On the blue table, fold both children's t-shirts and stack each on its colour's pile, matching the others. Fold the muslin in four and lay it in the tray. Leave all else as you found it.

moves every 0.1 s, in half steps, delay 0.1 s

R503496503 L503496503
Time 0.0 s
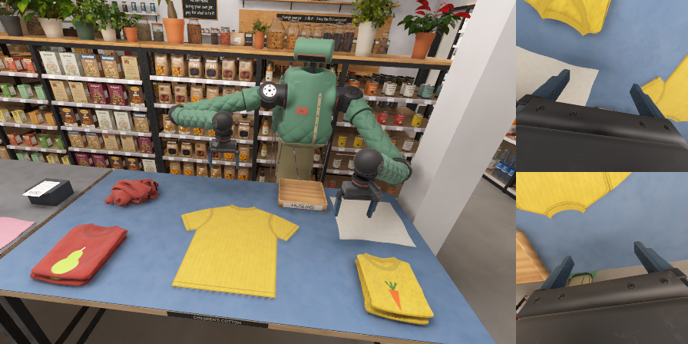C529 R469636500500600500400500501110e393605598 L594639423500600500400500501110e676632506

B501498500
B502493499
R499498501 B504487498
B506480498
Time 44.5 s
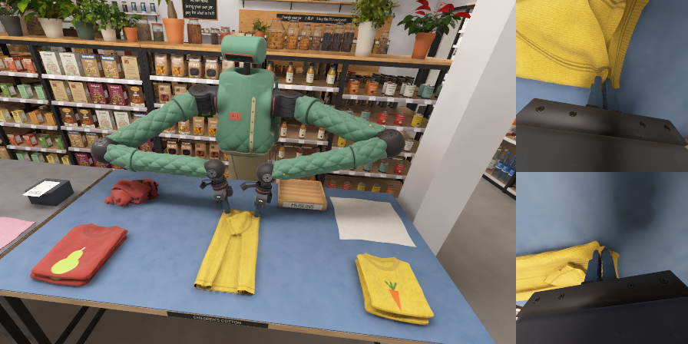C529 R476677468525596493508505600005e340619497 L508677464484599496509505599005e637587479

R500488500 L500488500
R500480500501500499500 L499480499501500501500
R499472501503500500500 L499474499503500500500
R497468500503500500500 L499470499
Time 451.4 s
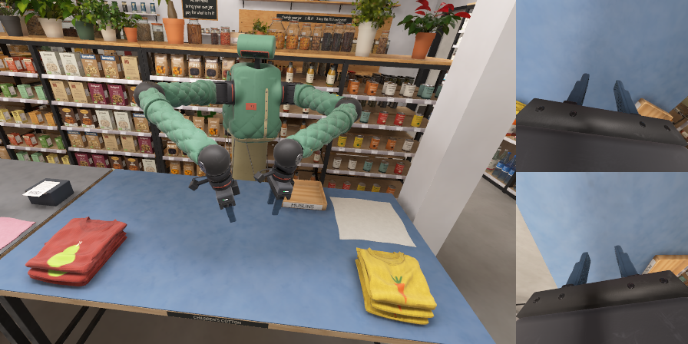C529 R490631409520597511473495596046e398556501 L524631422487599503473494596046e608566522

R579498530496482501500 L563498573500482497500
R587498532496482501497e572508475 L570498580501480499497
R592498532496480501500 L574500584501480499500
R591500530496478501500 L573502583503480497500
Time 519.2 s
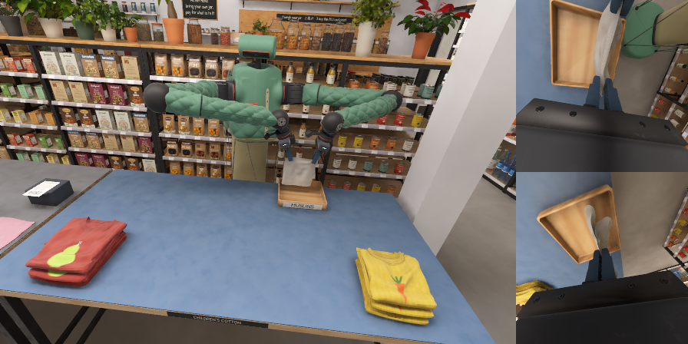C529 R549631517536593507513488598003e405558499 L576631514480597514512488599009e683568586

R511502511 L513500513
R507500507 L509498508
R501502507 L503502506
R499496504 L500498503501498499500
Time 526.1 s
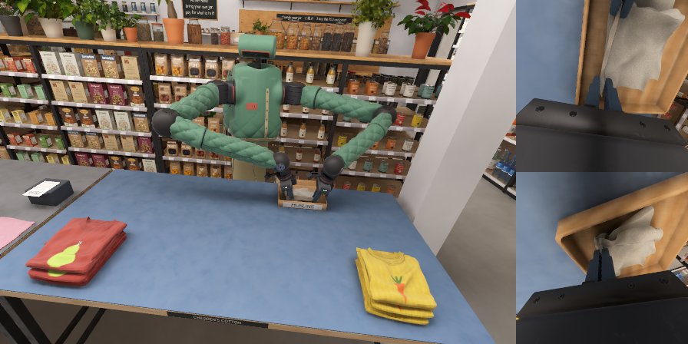C529 R552671493536593508510488599003e411581496 L578671490480597514511488599009e673585571

R497502497492500500500 L497502500492500500500
R497502500
hold
hold
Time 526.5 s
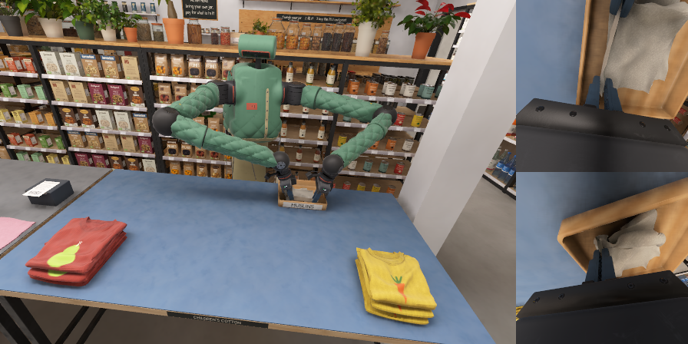C529 R551672492536593503510493599003e412581496 L578672490480597510511493599009e674585572

R497494503 L499494501
R499490504 L500488503
R500482506 L500480506500498500500e497492494
R501476507501500501500e511492497 L500474508
R501468510e508486497 L501466510503500500500
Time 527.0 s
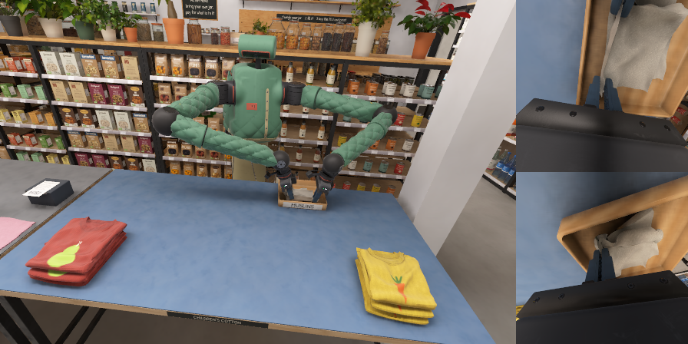C529 R552670493536593503510493599003e411580496 L578670490479597509511493599009e675584573

R502460513503500500500e504488499 L502458513
R502456516504498499500e500490500 L502458516504500499500e497498497
R500454517 L502456518504498499500e500490500
R500458520503500500500 L502458521e501484501
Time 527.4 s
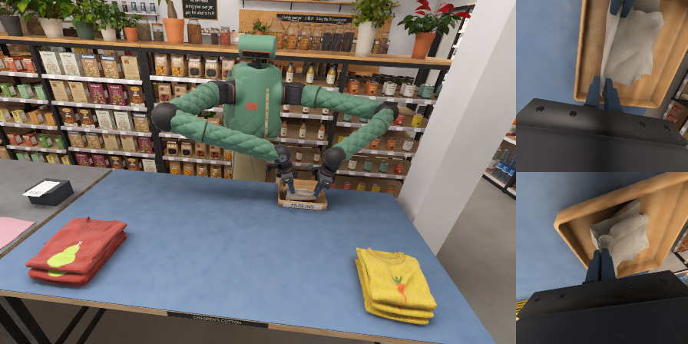C529 R552661495536593506510490599003e411574496 L579662493480597512510490599009e676579575

R500458523503500500500 L500456523503500500500
R500456525503500500500 L502456527
R500456528504500499500 L503456528503500500500
R502460533e504488499 L500460531504500499500
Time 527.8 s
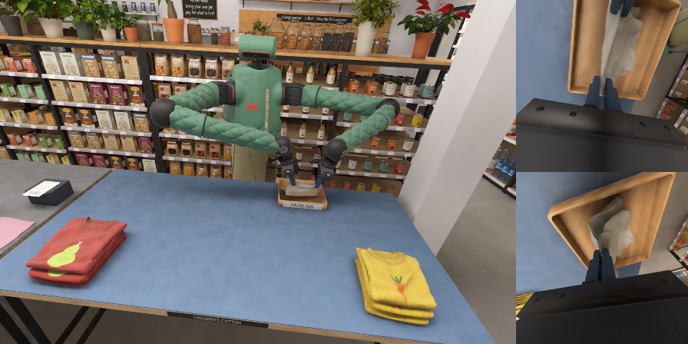C529 R553653500536593507510488599003e410571496 L580653498480597513510488599009e679576579

R500462534503500500500e507484499 L499462533504500499500
R500462534503500500500e506484500 L499462533503500500500
R500466537503500500500 L502466535503500500500
R502464535503500500500 L502462535504500499500
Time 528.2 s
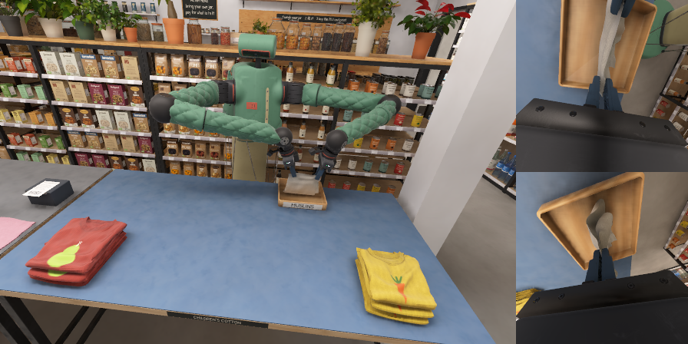C529 R553646506536593509510486599003e410567496 L580646504480597515510486599009e681573582

R500464537503498500500 L500464534
R499468538504500499500 L500466537503500500500e507486513
R500466540504500499500 L500466540503500500500
R502466541503500500500 L499466541503500500500
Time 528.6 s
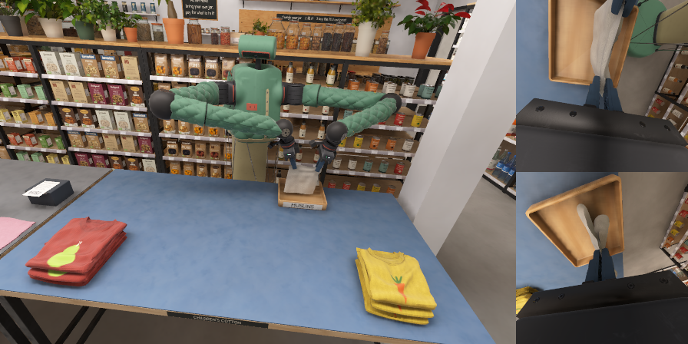C529 R554638515537592512510484598003e411561496 L581638512480596518509484598009e684569588

R500472542 L503470542503500500500
R502472541503500500500 L503472542503500500500
R502478544 L502478544504500499500
R500488545503500500500 L500486542
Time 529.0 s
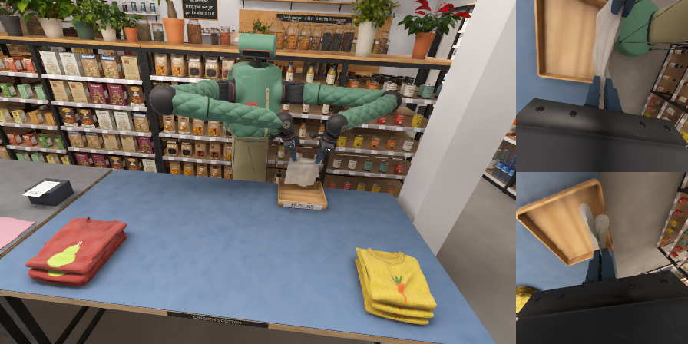C529 R555632524537592513510482598003e413559496 L581633521480596520509482598009e687568594

R500494545504500499500 L499494544503500500500
R500502542 L502502544506500500500
R502506541503498500500 L502506541e504504513
R502508535503498500500 L500506534e503500511
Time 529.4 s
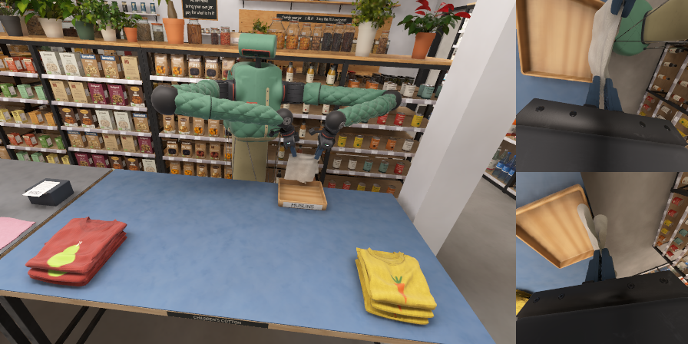C529 R555632533537592515510480597003e415559496 L582632530480595523509479597009e689569599

R500508528503500500500e511510497 L502506527503500500500
R497506520503500500500 L500506520
R497500511 L497502511
hold
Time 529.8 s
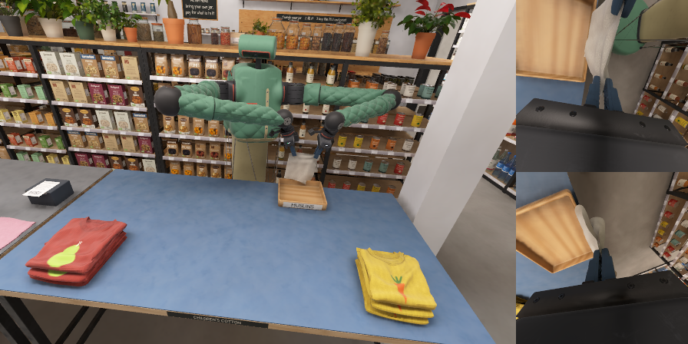C529 R556634538537591517509478597003e417560495 L582634535480595524509478597009e690569602

L497498503
hold
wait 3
R496498501
R494498503 L499496501
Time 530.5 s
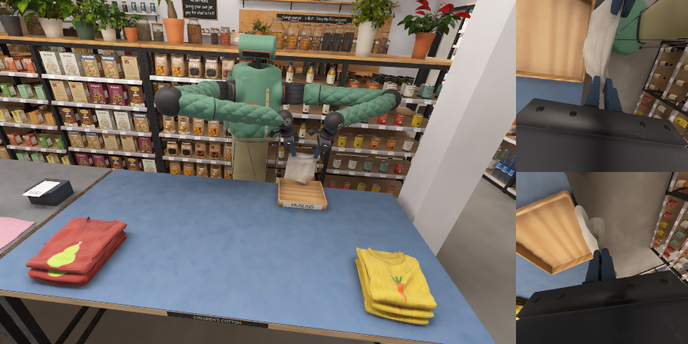C529 R556634538537591517509478597003e417560495 L582634536480595524509477597009e690569602

hold
hold
hold
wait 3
R497498509 L499498510
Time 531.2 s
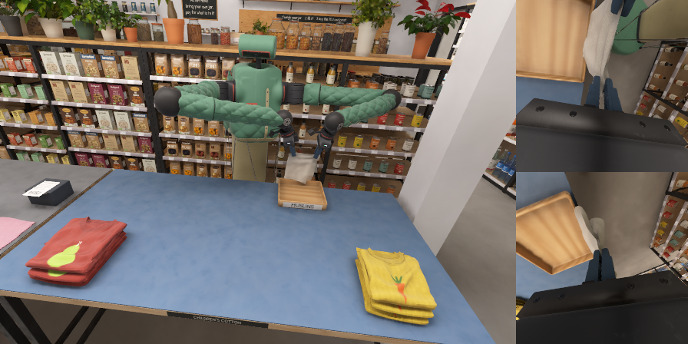C529 R556634538537591517509478597003e416560495 L582634536480595524509477597009e690569602

R497498517 L500498517
R499496524501500499500 L502496524501500499500
R499496530 L500496528
R497498528503500500500 L500496525501500499500
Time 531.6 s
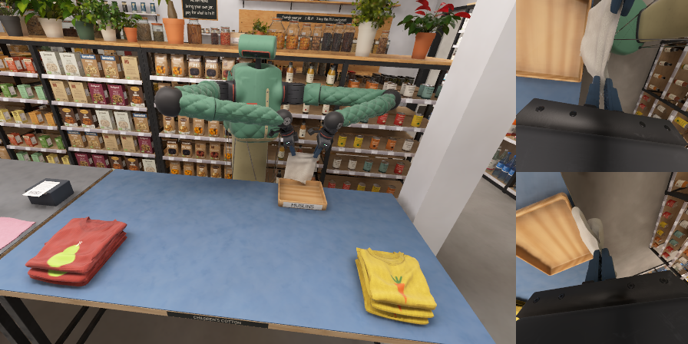C529 R556634542537591518509477597003e418560495 L583634539480595525509477597009e691570605

R499498524 L500498523
R499502516 L499502516503500500500
R499506510503500500500 L499506510
R499514507 L500514506503500500500
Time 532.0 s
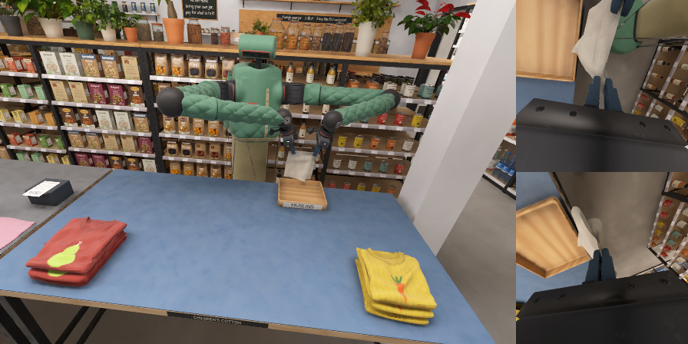C529 R556635546537591519510476597003e419562495 L583635543480595526509475597009e691571607

R497522506 L500522506
R497522506 L499520504501500499500
R497514503501500499500e501514499 L497514503
R497506503 L499506501
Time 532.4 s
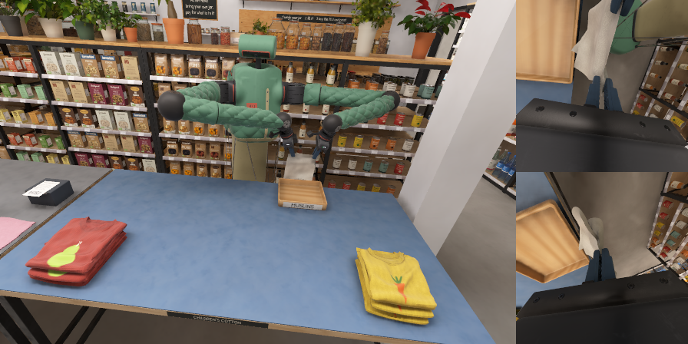C529 R556640546537591520510475596003e419564494 L583640544481594527509474596009e691572606

hold
hold
hold
hold
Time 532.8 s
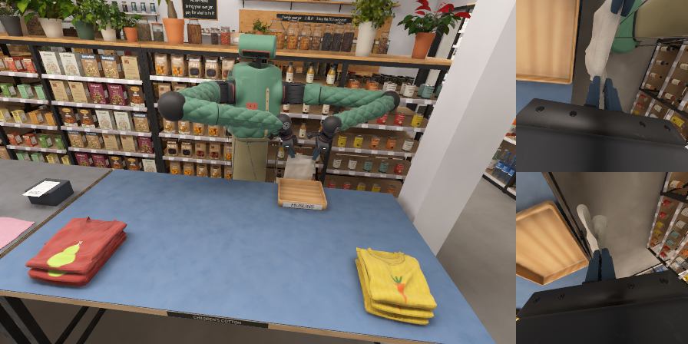C529 R556641547538590521509474596003e419565494 L583640544481594527509474596009e691572606

hold
hold
hold
hold
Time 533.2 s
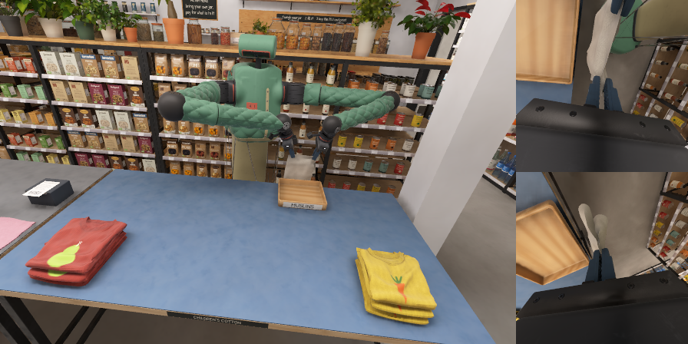C529 R556641546538590521509474596003e419565494 L583640544481594527509474596009e691572606

hold
hold
hold
hold
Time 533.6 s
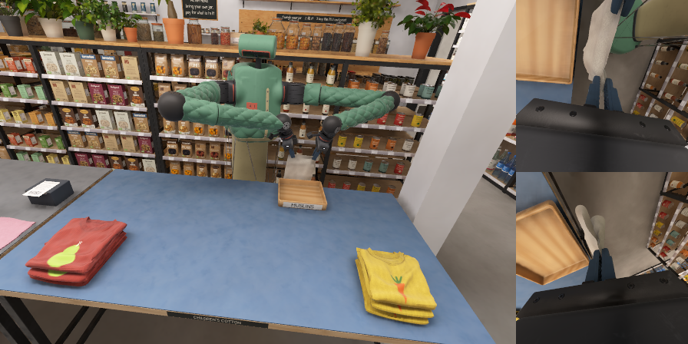C529 R556641546538590520509474596003e419565494 L583640544481594527509474596009e691572606

hold
hold
hold
hold
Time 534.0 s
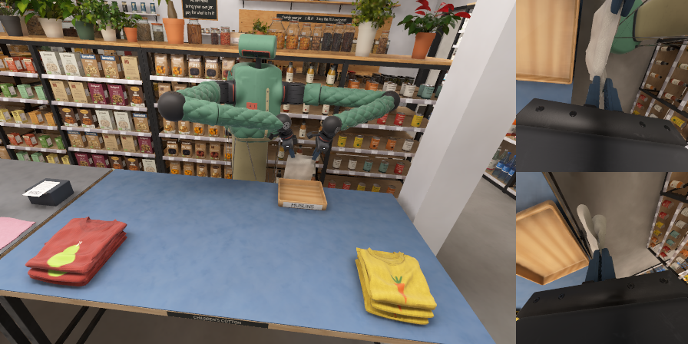C529 R556641546538590520509474596003e419565494 L583640544481594527509474596009e691572606

hold
R497498500 L497498500
R496498496 L497498497
R494498492501500501500 L497500492501502499500
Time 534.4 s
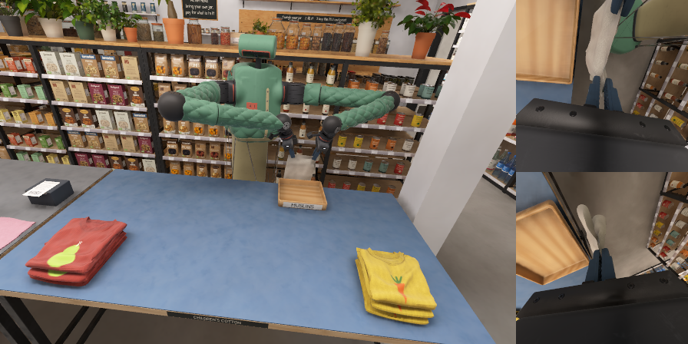C529 R556641546538590520509474596003e419565494 L583641544481594527509474596009e691573606

R496500487 L497500486
R496504482503500500500 L497502480503500500500
R496506476 L497504477503498500500
R496506473504500499500 L497506472504500499500
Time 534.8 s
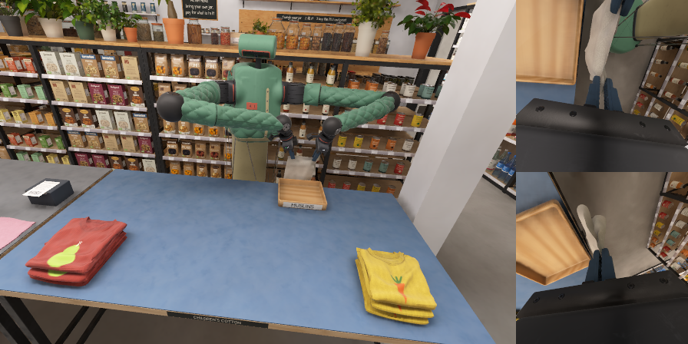C529 R556642542537590522510473596003e417567495 L583641540481594529510472596009e690573602

R494506472504500499500 L496506470
R494508469504500499500 L496508468504500499500e486502463
R494510469504500501500e490522501 L496510470e484500462
R494512469504500501500e492518500 L496510468504500499500
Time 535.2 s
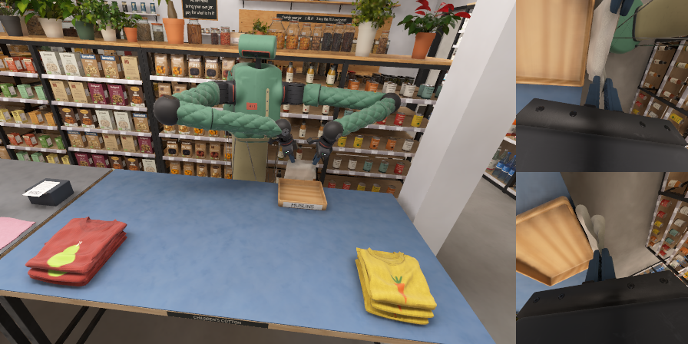C529 R555644536538589525509470595003e413571495 L582644533481593532510469595009e687573595

R496510470504500499500e496516501 L497512469504500499500
R494518472504500499500 L496518470504500499500
R496514470504500499500 L496514470504500499500
R496512470504500499500 L496512470504500499500
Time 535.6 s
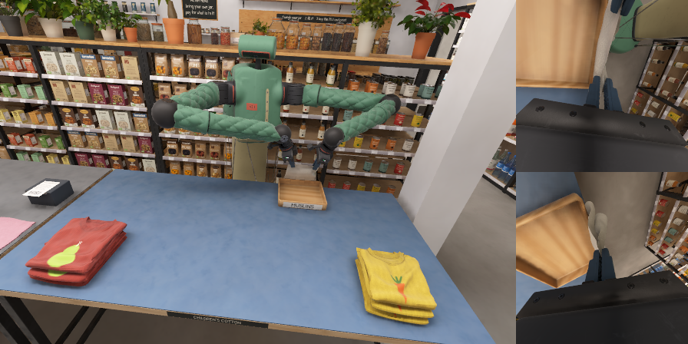C529 R555647529538588528509466594003e411574496 L582647526482592535509466594009e684575588

R494516472506500500500 L496516473504500499500
R494516472506500500500 L496516473504500499500e483508466
R496518473 L497516472504500499500e481506465
R496518473504500499500 L497516472504500499500e480510463
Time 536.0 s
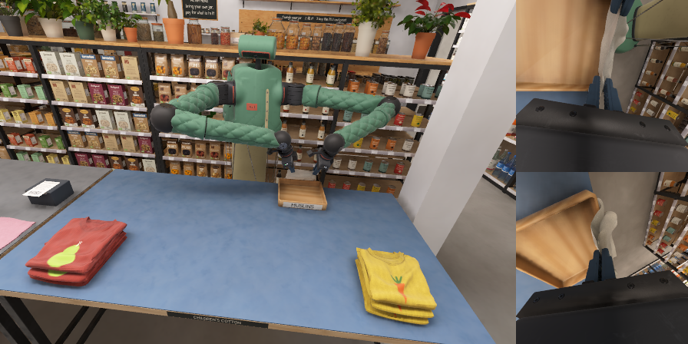C529 R554651522538587531509463592003e410579496 L581651519482590539509462592009e681576582

R494518475506500500500 L496518473504500499500e480510463
R494518472506500500500 L496518473504500499500
R496516473504500499500 L496516473504500499500
R496516473504500499500 L496516473504500499500
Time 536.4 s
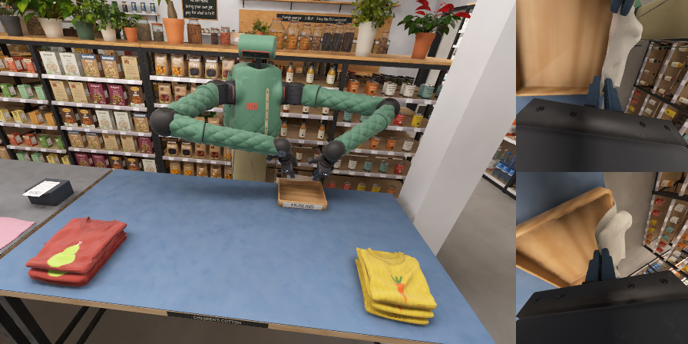C529 R554655516539586534509459591003e409582496 L581655514483589542509459591009e678577577

R496518473506500500500 L496516473506500500500
R494518472 L497518472
R496518473504500499500 L497518472504500499500
R494518475504500499500 L496518473504500499500
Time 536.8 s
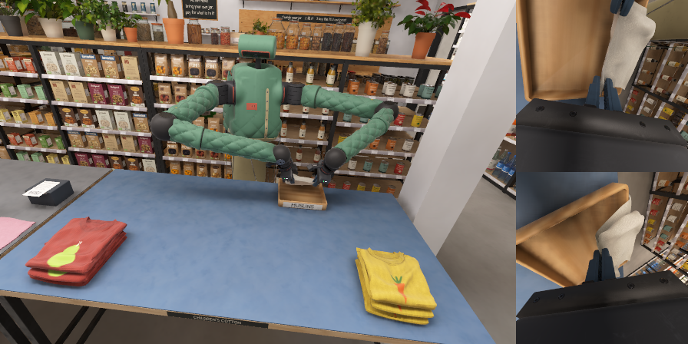C529 R553660509539584538509456589003e408588497 L580660507483587546509455589009e673580570

R496518473506500500500 L496518473504500499500
R497516475 L497518475503500500500
R496518476503500500500 L497518475503500500500e473514468
R494516477503500500500 L497516477503500500500e474512469
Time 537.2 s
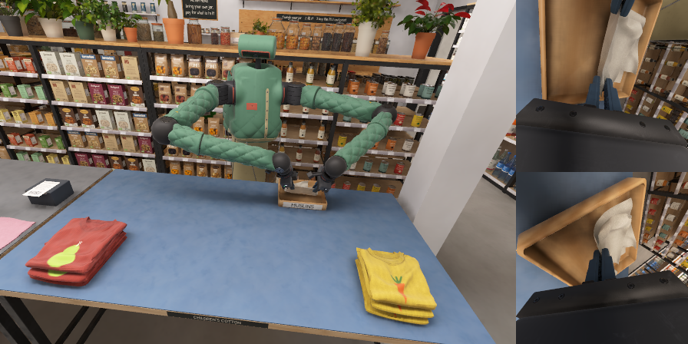C529 R553665503539582541509453588003e409592497 L580665501483586549509452587009e669583565

R494516480503500500500 L494514480501500499500e473510468
R496514484 L497512486501500499500
R497506489501500499500 L498506487501500499500
R497504494 L499504493
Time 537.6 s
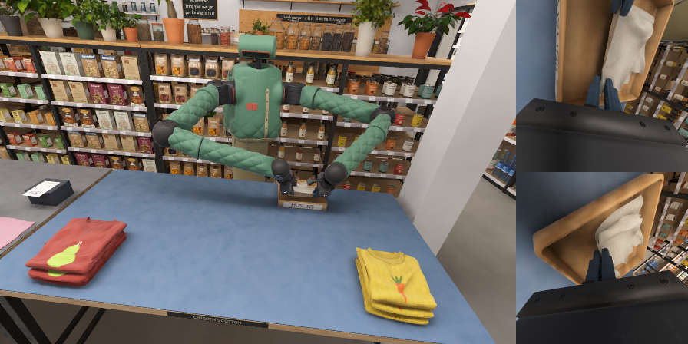C529 R552668499539582542509451587003e409595497 L579668496483585550509450586009e666584562

R497502497 L497502497
R499498499500500500500
R497498500
hold
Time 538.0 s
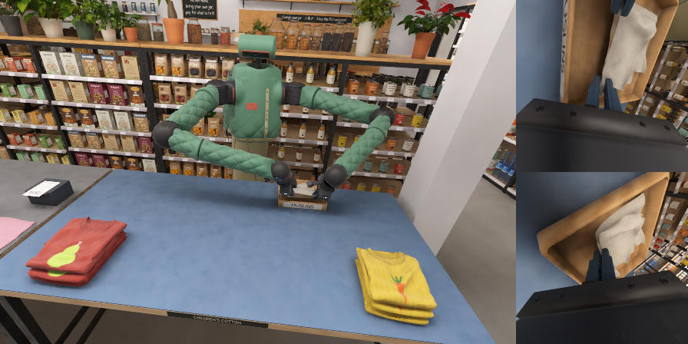C529 R552669498540581543508450586003e409596497 L579669495483585551509450586009e666584561

hold
hold
R497500500494500500500 L497500497494500500500
R497504497490500501500 L497502494490500501500
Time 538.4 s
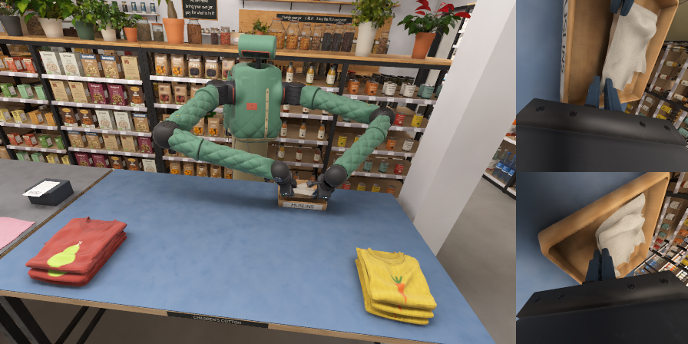C529 R552669498540582542508452587003e409595497 L579670495483585549509451587009e666584561

R496504493487500502500 L497504494487500502500
R497506492484500502500 L499506493484500502500
R496506493484500502500 L497506492484500502500
R496506496487500502500e513490496 L497506494486500500500
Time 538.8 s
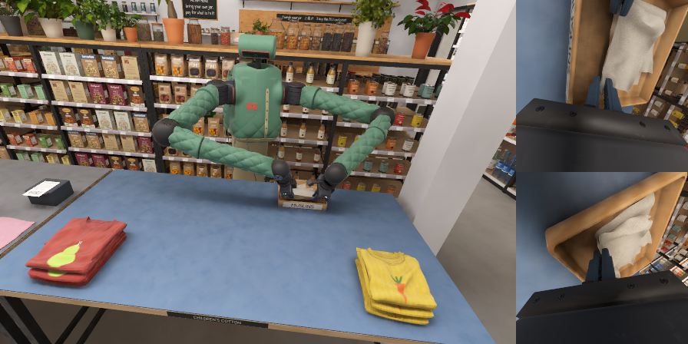C529 R552671496538586533509461592003e409592497 L579671493482590540510461591009e668585563

R497500497492500500500
hold
hold
hold
R497496509500500500514 L500496506500500500511
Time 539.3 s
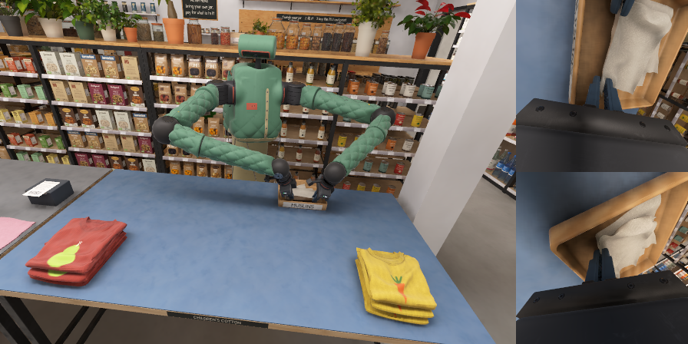C529 R552672495538587530509464593003e410590497 L579672493482591537510464593009e668585564

R499494516500500500527 L500494511500500500521
R500492517 L500492514
R499492516500500500531 L499492513499500499525
R497492511 L497494509
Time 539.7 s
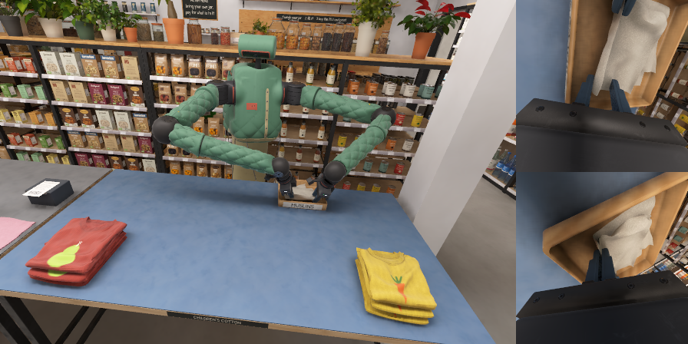C529 R552671498538587530509464593003e409590497 L579671495482591537509464593034e669584566

R499494507 L497494506
hold
hold
R499492499 L499492499
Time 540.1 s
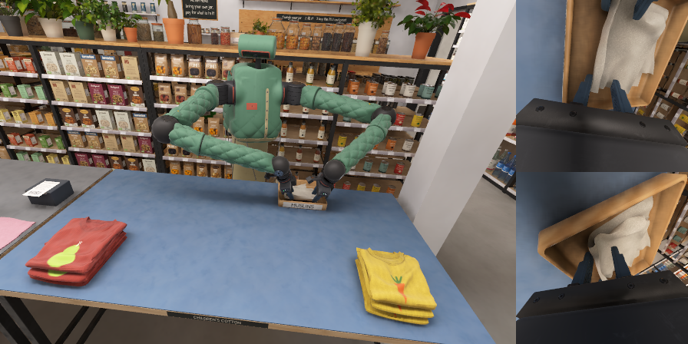C529 R552670499538587530509464593034e409590497 L579671495482591537509464593034e670584566

R499486496 L499486496
R497476492 L497476492
R497468489 L496468487e489492486
R497464489 L496462487e489486483
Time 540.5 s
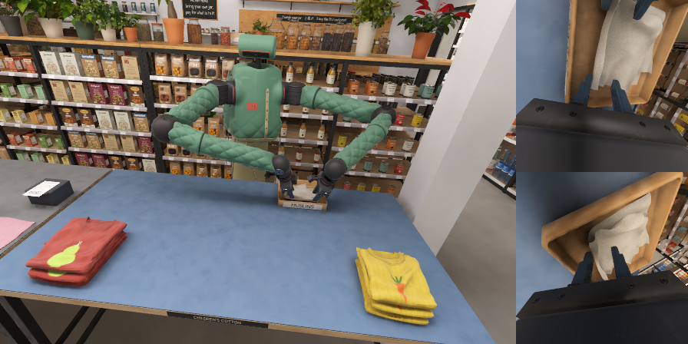C529 R552667497538587530509464593034e409589497 L579668494482591537509464593034e669583566

R497462492 L497460492
R496464496499500501500 L497462497500500500500
R496458496496500501500e508478497 L497458497496500501500
R496464501493500501500e501476499 L499464501493500501500
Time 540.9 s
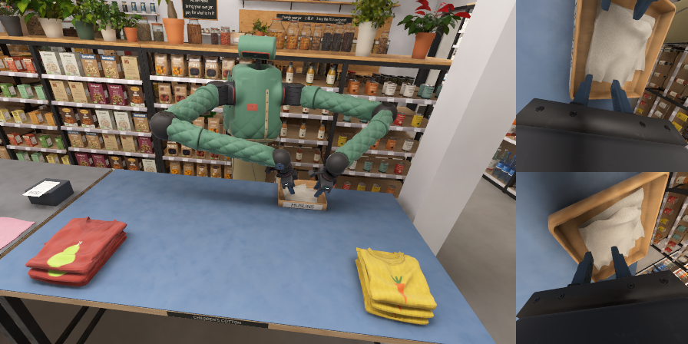C529 R552660495538588529509465593034e408585496 L579660492482591536509465593034e669580565

R497464503490500499500e504478499 L501464504490500501500
R496464507489500500500 L501462507489500500500
R493464507487500502500 L501464510489500500500
R494462509487500502500 L501462510489500500500
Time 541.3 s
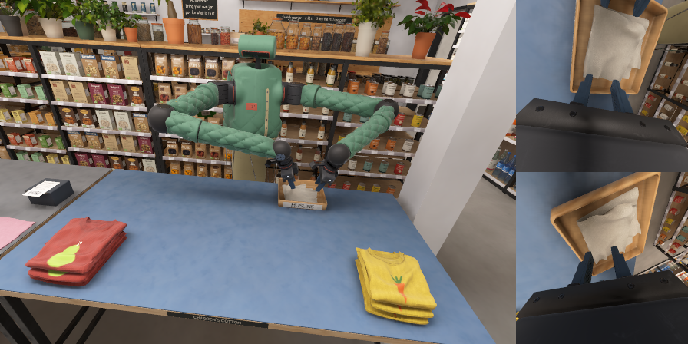C529 R551651496537590521509473596034e407576497 L579651493481594528510473596034e673575570

R494466511490500501500 L502466513490500501500
R496474513493500501500 L501474510493500501500
R496482507 L500482508494500500500
R497490503 L500490506
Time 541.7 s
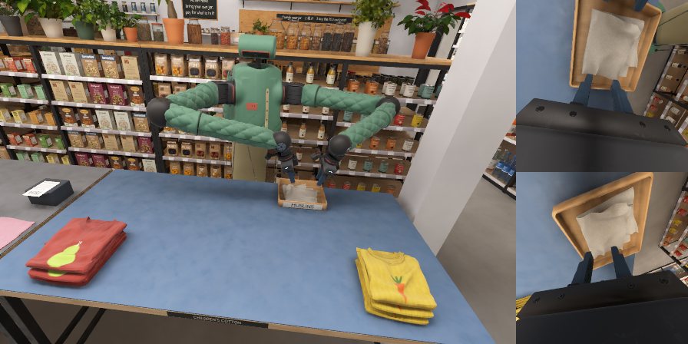C529 R551646498537592516510479597034e407571497 L580646495481595523510479597034e676573574

R497496503499500499500
hold
R497498503500500500500
hold
R493496504 L499500504499500499500
